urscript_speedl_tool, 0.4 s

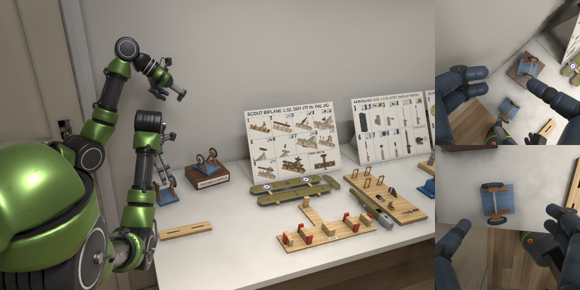R -187 586 897, 18 98 10, 48 0 -88, 100, tips 0 -59 145, 12 59 147, -12 58 147. L -154 380 1053, 28 82 50, 87 0 -49, 45, tips 0 32 129, 12 -31 131, -12 -31 130. Base. Camera 728, 1 47 88, 100 -2 0

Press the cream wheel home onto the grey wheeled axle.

halt
